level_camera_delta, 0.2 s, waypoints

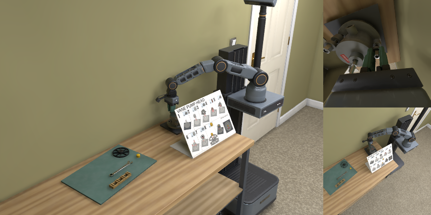R 50 986 2009, 0 100 1, -59 0 81, 14. Base. Camera 1097, -1 43 90, 100 2 0

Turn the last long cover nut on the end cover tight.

R500499499500500500510 B500500500
